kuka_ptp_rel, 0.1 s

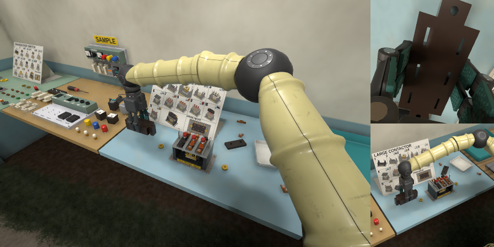R joints 113 -17 69 67 -58 -76 -6, 666 412 106, -1 -1 -100, 99 -14 0, 60. Torso joints 567. Base. Camera 134 26 579, 76 23 -60, 29 -96 0

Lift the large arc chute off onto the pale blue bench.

PTP_REL {A1 -1.57, A2 -1.41, A3 -0.61, A4 -1.94, A5 -0.65, A6 0.33, A7 -0.29}
GRIP(52.0)
